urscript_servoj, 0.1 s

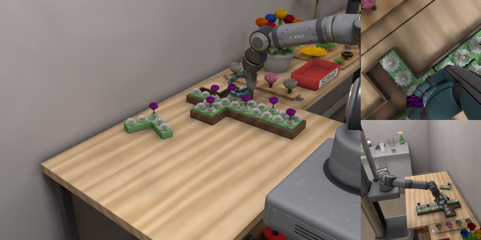R joints 74 73 68 84 107 -51 -1, 564 -263 74, 84 5 -54, -53 -12 -84, 15, tips 12 23 104, 18 51 106, 3 50 105. Torso joints 542. Base. Camera -125 756 647, 58 -64 -49, -75 -67 -1
servoj([1.2869, 1.2654, 1.1952, 1.4662, 1.8622, -0.8884, -0.0226])
rq_move(207)
set_thumb([0.012, 0.023, 0.104])
set_index([0.018, 0.051, 0.106])
set_middle([0.003, 0.050, 0.105])
set_torso([0.542])
set_base([0.000, 0.000, 0.0000])

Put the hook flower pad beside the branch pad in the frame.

servoj([1.2874, 1.2653, 1.1946, 1.4671, 1.8621, -0.8883, -0.0227])
rq_move(254)
set_thumb([0.013, 0.025, 0.104])
set_index([0.018, 0.050, 0.106])
set_middle([0.003, 0.049, 0.104])
set_base([0.000, 0.000, 0.0004])
